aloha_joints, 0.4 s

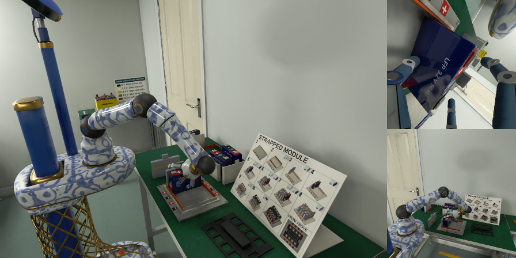R joints 52 63 0 75 31 95 -156, 402 -227 100, -1 86 -50, 0 50 86, 127, tips 0 -74 146, 61 35 147, -61 35 147. Torso joints 581. Base. Camera 34 -1170 665, 39 86 -34, 90 -43 -6
[0.912, 1.101, 0.004, 1.300, 0.547, 1.664, -2.715, 0.90, 0.000, -0.074, 0.146, 0.061, 0.035, 0.147, -0.061, 0.035, 0.147, 0.581, 0.000, 0.000, 0.000]

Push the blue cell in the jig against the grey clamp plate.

[0.896, 1.064, 0.018, 1.393, 0.558, 1.612, -2.722, 0.88, 0.000, -0.069, 0.147, 0.061, 0.035, 0.147, -0.061, 0.035, 0.147, 0.581, 0.000, 0.000, 0.001]
